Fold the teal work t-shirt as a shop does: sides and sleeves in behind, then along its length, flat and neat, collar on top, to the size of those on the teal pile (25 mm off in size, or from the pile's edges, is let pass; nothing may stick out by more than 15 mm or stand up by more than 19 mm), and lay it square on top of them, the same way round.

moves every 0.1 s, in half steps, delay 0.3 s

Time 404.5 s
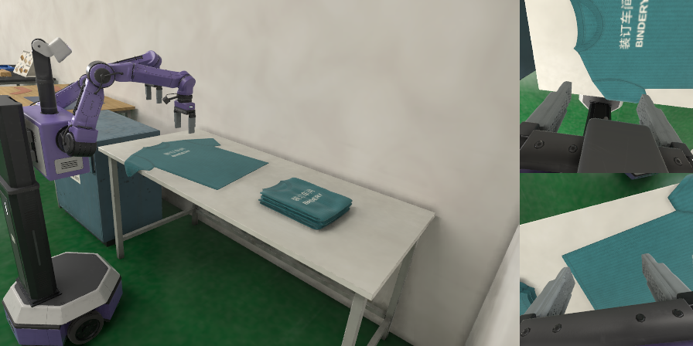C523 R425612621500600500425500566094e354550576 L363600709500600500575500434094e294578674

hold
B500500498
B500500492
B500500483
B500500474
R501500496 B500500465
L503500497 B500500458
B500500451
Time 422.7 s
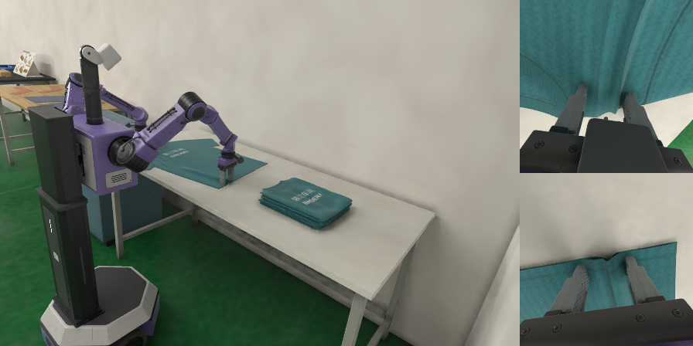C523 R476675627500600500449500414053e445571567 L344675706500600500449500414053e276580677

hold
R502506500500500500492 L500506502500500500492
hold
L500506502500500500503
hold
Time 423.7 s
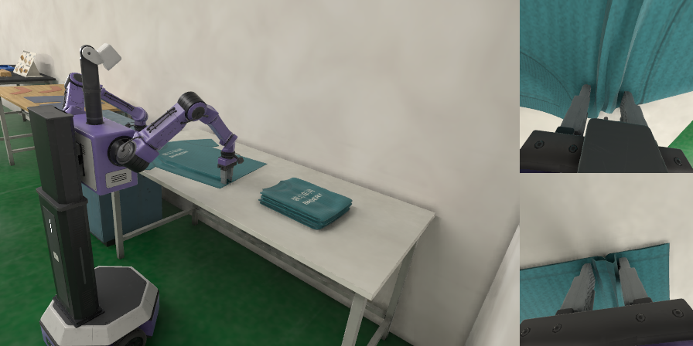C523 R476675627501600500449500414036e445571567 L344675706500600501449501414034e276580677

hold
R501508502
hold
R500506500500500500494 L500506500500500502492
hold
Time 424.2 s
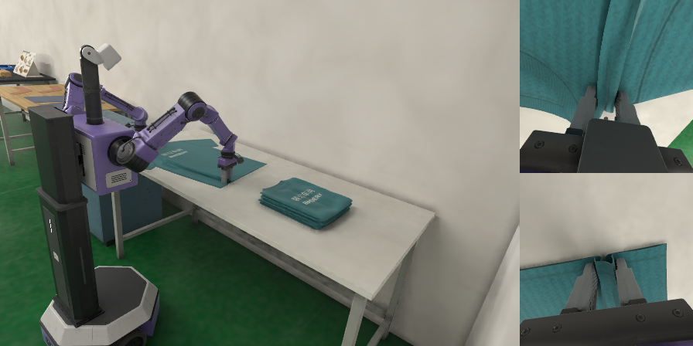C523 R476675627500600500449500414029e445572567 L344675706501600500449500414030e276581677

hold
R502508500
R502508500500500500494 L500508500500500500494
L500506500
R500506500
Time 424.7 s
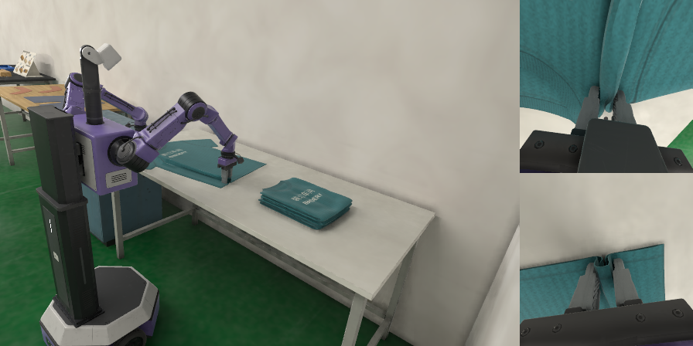C523 R476675627500600500449500414023e445571567 L344675706500600500449500414023e276580677

hold
R500508500500500500493 L500506502500500502493
hold
hold
R502506500
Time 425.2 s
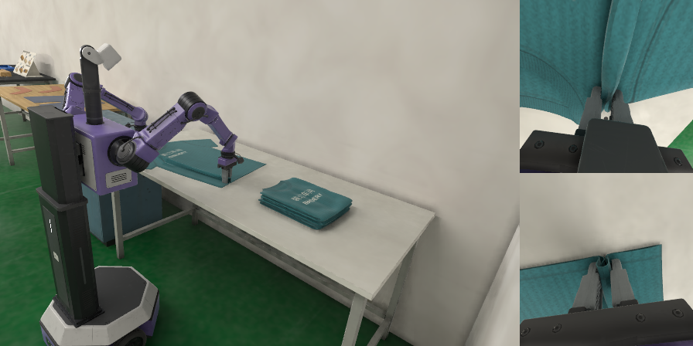C523 R476675627500600500449500414012e445571566 L344675706501600500449501414011e276580677

R502506500498500501495 L500508500500500500496
L500506500
hold
R500508500
hold
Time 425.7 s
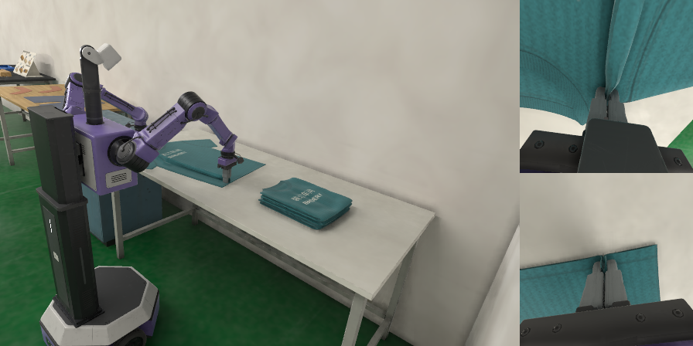C523 R476675627500600500449500414006e445571567 L344675706500600501448501414006e276580677

R500508500500500500490
hold
R500506500
hold
L500508500
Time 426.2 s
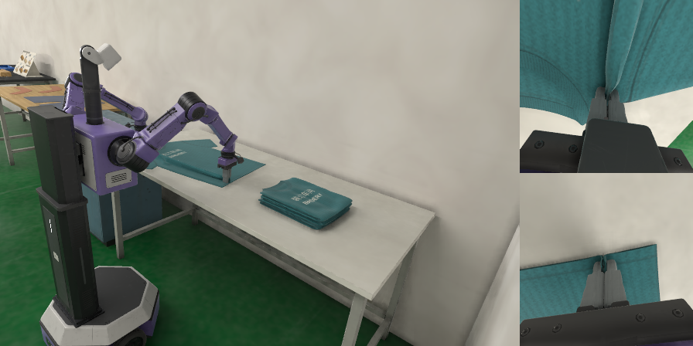C523 R476675627500600500449500414005e445571567 L344675706500600501448501414006e276580677

hold
R502508500 L500506500
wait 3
R500506500
L500508500
hold
R500508500
L500506500
hold
hold
R502506500
L500508500
hold
R500508500 L500506500
hold
hold
L500508500
R500506500
L500506500
hold
R502508500
L500508500
hold
R500506500 L500506500
hold
R500508500
hold
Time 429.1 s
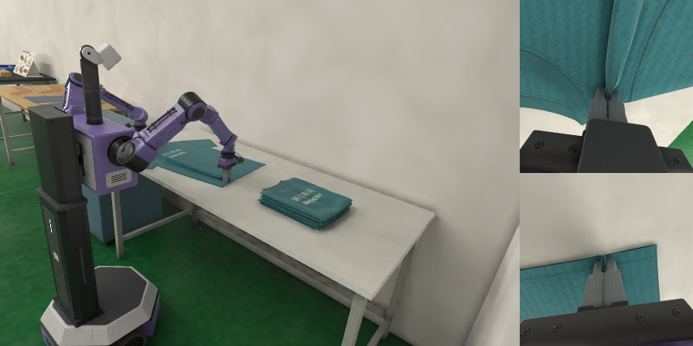C523 R476675627500600500449500414005e445572567 L344675706500600501448501414006e276580677

L500508500
R500506500
L500506500
hold
R502508500
hold
hold
R500506500 L500508500
hold
hold
R500508500 L500506500
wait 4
R500506500 L500508500
hold
hold
hold
R502504500 L500502500
R502492500e501488502 L500492500e501486502
R500474500e501470502 L500474500e501470502
R500452500e500452500 L500454500e502452500
R500436500e497442495 L500436500e499442498
R500436500e499442498 L498436500e499442498
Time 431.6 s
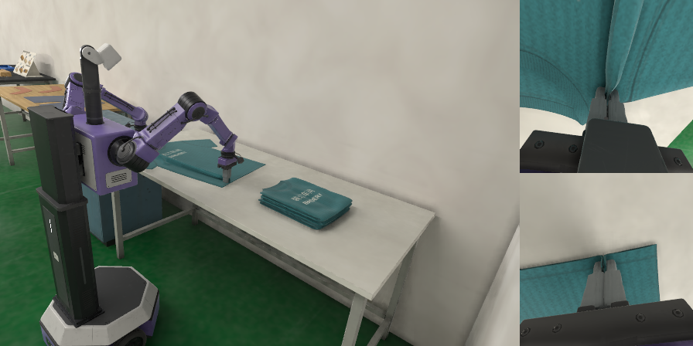C523 R476675627500600500449500414005e445570567 L344675706500600500449500414006e276578677

R500438500e499442498 L498438500e499442498
R500444500e500444500 L500444500e500444500
R500446500e500444500 L500446500e502444500
R500446498e500444500 L500444500e502444500
R500448498e500446500 L498448500e501446502
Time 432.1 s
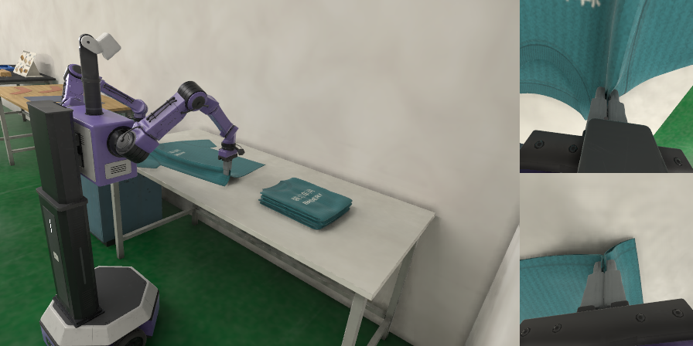C523 R476662627500600500449500414005e444558566 L344662706500600500449501414006e276567676

R500456500e503450505 L500456500e503450505
R500472500e503466505 L500474500e503466505
L500488500
hold
hold
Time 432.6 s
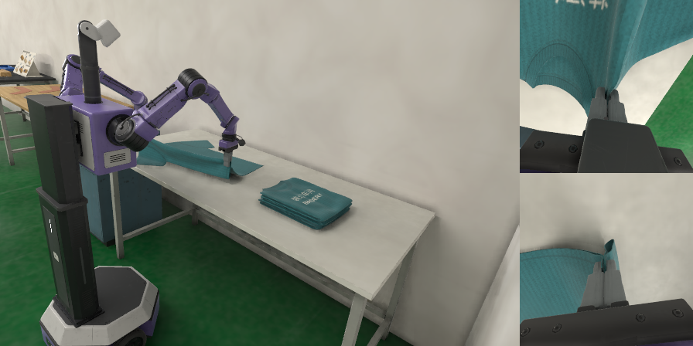C523 R476652627500600500449500414005e445547567 L344652706500600500448500414006e276556677

hold
hold
hold
R500500500
hold
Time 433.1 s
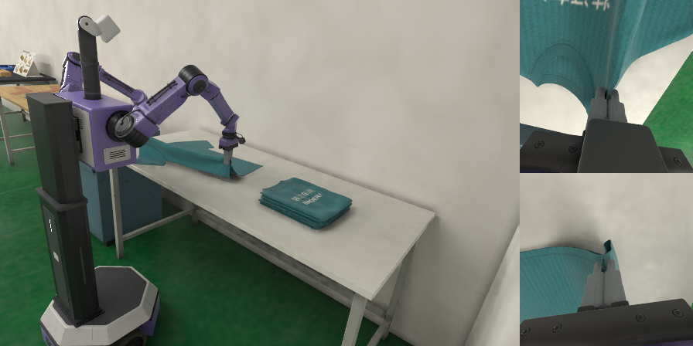C523 R476651627500600500449500414005e445547567 L344651706500600500449500414006e276555677

R500498500 L502496500
R502490499502502499500 L505488503
R504480499505502497500 L509478506502500499500
R509470498507504496500 L514470512505500497500
R511464499507504496500 L515464512507502496500
R513460499507504496500 L519460515507502496500
R515458500507502496500 L523458516508504494500
R518454502510504494500 L526454521510504494500
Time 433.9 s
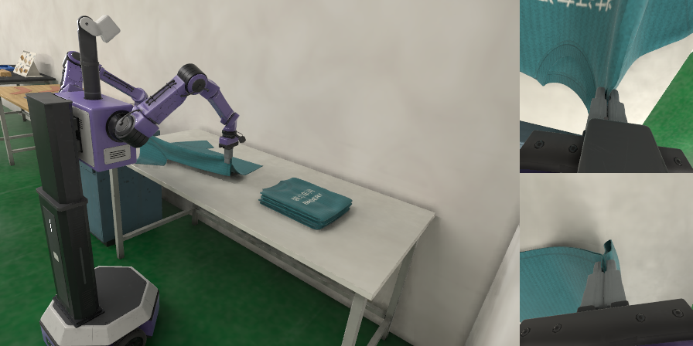C523 R477648627502600502448503415005e444544564 L346648707501600502449502414006e276554676

R520452501510504494500 L530452522510504494500
R522450503512504493500 L533450525512504493500
R524448504512504493500 L537448526512504493500
R526446504512504493500 L539446526512504493500e511492499
R528444505512506493500 L542444529512504493500e515492500
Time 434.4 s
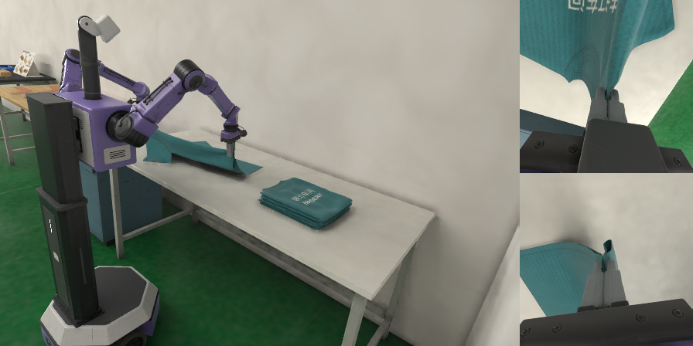C523 R481639627505599509446510416005e442541559 L351639711505600508447510416006e277551674

R532446506513506491500 L546446530513506491500
R533446508513506491500 L549446533513506491500
R535448509513506491500 L551448534513506491500
R536452511513506491500 L551452534513504491500
R536458513511506490500 L551458536513504491500
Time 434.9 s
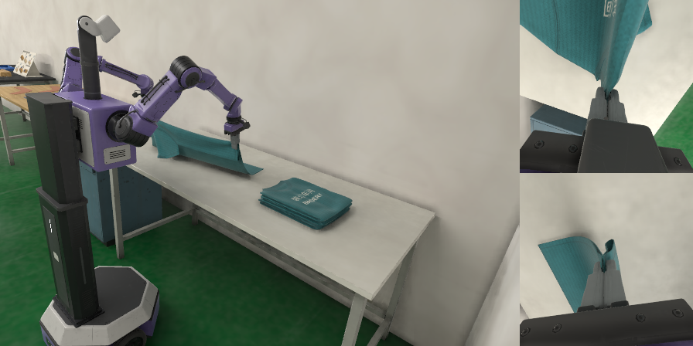C523 R486628629511598517444520420005e440538554 L359628717511598516445520419006e281549674

R537462516511504490500 L551464536513504491500
R535468517511504490500 L548470537513504491500
R534474519513504491500 L548474539513506491500
R534480519512504493500 L546478538510504492500
R534482519510504492500 L545482536510504492500
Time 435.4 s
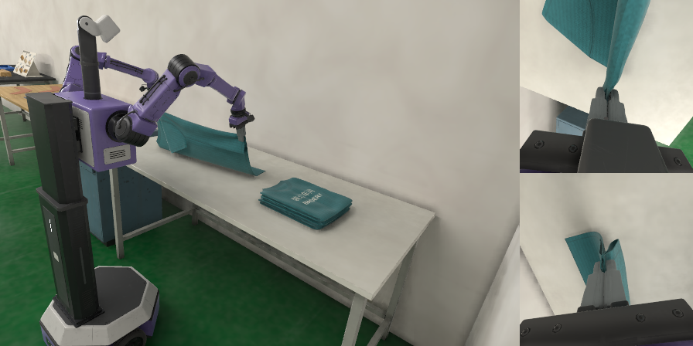C523 R494619631518595524443530424004e440537552 L370619724518595524444530423006e288547674

R531484518510504492500 L541486533510504492490
R529488518508504492500 L537488532510504492500
R525490517508504494500 L532490529508502494500
R519492513505502495500 L525492523507502496500
R512496509 L517496515
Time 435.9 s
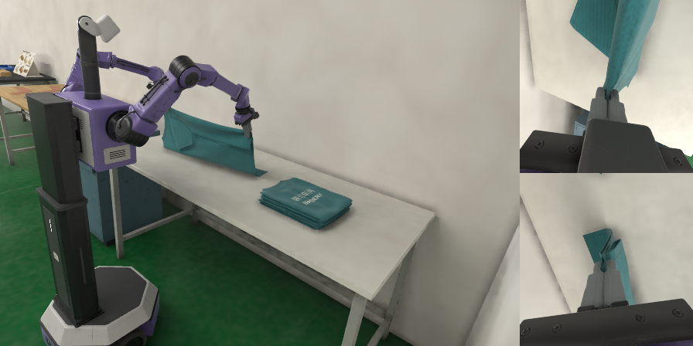C523 R501615635524592530443539428004e441538553 L379615731524593530443538427005e294548676

Le500508506
R502498500502500499500
L498498500500500498500
L498498500
hold
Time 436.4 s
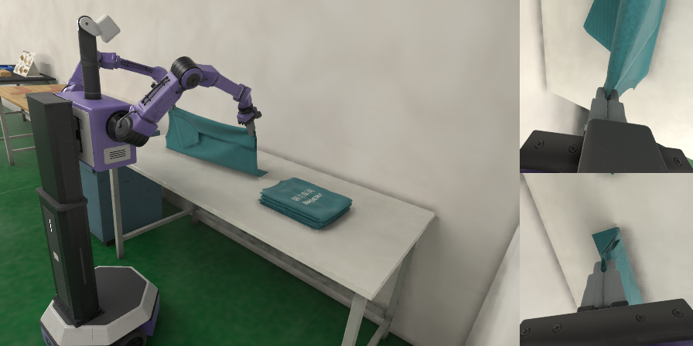C523 R504614637526591533443542430004e442539554 L384614735526591533443542429005e297549677

hold
hold
hold
hold
hold
